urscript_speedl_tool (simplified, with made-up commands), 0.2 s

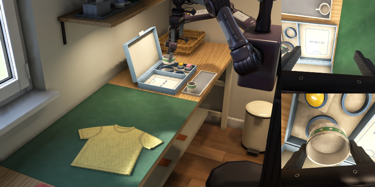R 168 850 2138, -20 98 -2, 6 0 -100, 84. L 190 608 1846, 0 100 0, -44 0 -90, 110. Base. Camera 954, -1 46 89, 100 2 0

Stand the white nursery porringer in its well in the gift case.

right: speedl(in_tool([-0.035, -0.054, 0.060, 0.00, 0.00, 0.00]), a=5)
right: rq_move(70)
left: speedl(in_tool([-0.002, 0.001, 0.000, 0.00, 0.00, 0.00]), a=5)
left: rq_move(0)
set_base([0.000, 0.000, 0.00])
